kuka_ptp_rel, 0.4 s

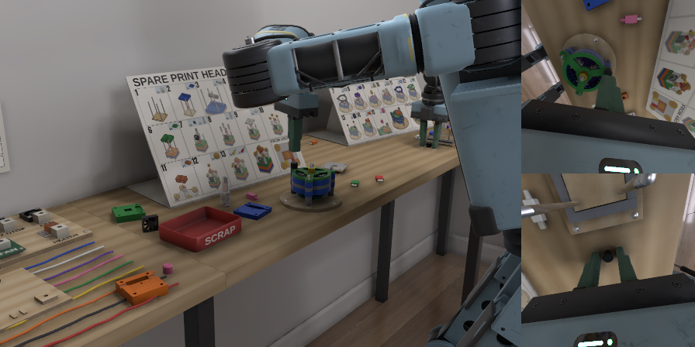R joints 90 110 -109 115 -100 54 -67, 204 -574 12, 0 0 -100, -96 28 0, 27. L joints 96 12 -86 99 -102 93 -43, 416 -10 117, 1 0 -100, 77 -64 0, 0. Torso joints 466. Base. Camera -4 1097 429, 39 -87 -30, -91 -41 0

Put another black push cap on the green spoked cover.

R: PTP_REL {A1 0.02, A2 -0.10, A3 -0.24, A4 -0.23, A5 0.17, A6 -0.63, A7 -0.25}
R: GRIP(0.0)
L: PTP_REL {A1 0.03, A2 -0.17, A3 0.00, A4 -0.32, A5 0.03, A6 0.02, A7 -0.14}
